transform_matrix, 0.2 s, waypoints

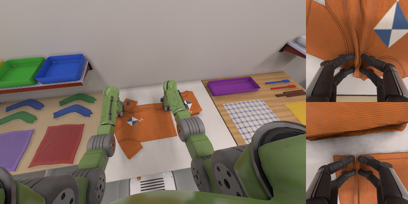R 564 -183 832, 0 0 -100, -100 0 0, 8, tips 18 -14 142, 18 10 141, -18 10 141, -18 -10 141. L 565 175 833, 0 -1 -100, -100 0 0, 13, tips 18 16 144, 18 -13 143, -18 -13 143, -18 14 143. Base. Head -8 55. Camera 106 -10 1605, 57 -8 -82, -14 -99 0
right matrix: -0.003 -1.000 0.002 0.564 -1.000 0.003 -0.003 -0.183 0.003 -0.002 -1.000 0.832; gripper: 0.008; thumb: 0.018 -0.014 0.142; index: 0.018 0.010 0.141; middle: -0.018 0.010 0.141; ring: -0.018 -0.010 0.141
left matrix: -0.003 -1.000 0.001 0.565 -1.000 0.003 -0.007 0.175 0.007 -0.001 -1.000 0.833; gripper: 0.013; thumb: 0.018 0.016 0.144; index: 0.018 -0.013 0.143; middle: -0.018 -0.013 0.143; ring: -0.018 0.014 0.143
base: 0.000 0.000 0.000
head: -0.141 0.960

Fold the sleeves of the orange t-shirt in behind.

right matrix: -0.002 -1.000 0.000 0.563 -1.000 0.002 -0.002 -0.183 0.002 0.000 -1.000 0.829; gripper: 0.013; thumb: 0.018 -0.016 0.144; index: 0.018 0.014 0.144; middle: -0.018 0.014 0.144; ring: -0.018 -0.014 0.144
left matrix: -0.003 -1.000 0.002 0.565 -1.000 0.003 -0.006 0.176 0.006 -0.002 -1.000 0.831; gripper: 0.015; thumb: 0.018 0.016 0.146; index: 0.018 -0.015 0.145; middle: -0.018 -0.016 0.145; ring: -0.018 0.015 0.145
